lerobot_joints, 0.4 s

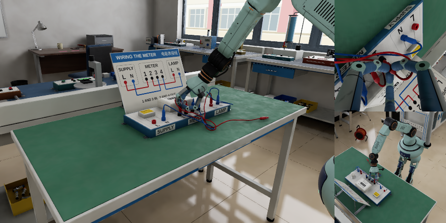R joints 13 40 96 74 27 -94, 621 -43 82, 50 31 -81, 80 18 57, 9, tips 0 -10 131, 12 5 133, -13 6 134. Torso joints 274. Base. Camera 27 742 423, 61 -71 -35, -76 -65 2
{"j1.pos": 13.1, "j2.pos": 39.9, "j3.pos": 96.5, "j4.pos": 73.9, "j5.pos": 27.4, "j6.pos": -94.1, "grip.pos": 6, "thumb_x.pos": 0.0, "thumb_y.pos": -10.2, "thumb_z.pos": 131.3, "index_x.pos": 12.1, "index_y.pos": 4.7, "index_z.pos": 132.9, "middle_x.pos": -12.5, "middle_y.pos": 5.8, "middle_z.pos": 133.6, "t1.pos": 273.8, "forward.pos": 0.0, "left.pos": 0.0, "turn_left.pos": 0.0}

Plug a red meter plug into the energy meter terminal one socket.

{"j1.pos": 13.2, "j2.pos": 41.0, "j3.pos": 95.6, "j4.pos": 74.3, "j5.pos": 27.6, "j6.pos": -94.3, "grip.pos": 0, "thumb_x.pos": 0.0, "thumb_y.pos": -7.7, "thumb_z.pos": 129.8, "index_x.pos": 3.1, "index_y.pos": 1.8, "index_z.pos": 127.9, "middle_x.pos": -3.7, "middle_y.pos": 2.4, "middle_z.pos": 127.5, "t1.pos": 273.8, "forward.pos": -0.1, "left.pos": 0.0, "turn_left.pos": 0.0}
